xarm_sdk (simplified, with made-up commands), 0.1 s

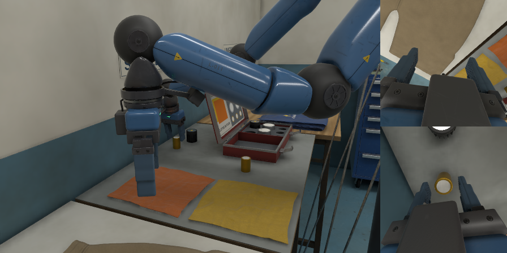R 549 -487 54, -11 -18 -98, -83 55 0, 55. L 600 260 233, 0 0 -100, 0 -100 0, 94. Base. Camera 550 738 457, -5 -96 -28, -100 6 -3
right.set_servo_cartesian([549.4, -486.7, 54.3, -179.8, -12.0, -123.7])
right.set_gripper_position(495)
left.set_servo_cartesian([599.9, 260.4, 233.3, -180.0, 0.0, 0.0])
left.set_gripper_position(850)
base.move(0.0, 0.0, 0.0)

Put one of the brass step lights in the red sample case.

right.set_servo_cartesian([549.7, -486.8, 48.9, -179.8, -12.0, -124.2])
left.set_servo_cartesian([599.8, 260.4, 233.3, -180.0, 0.0, 0.0])
base.move(-0.1, 0.0, 0.0)
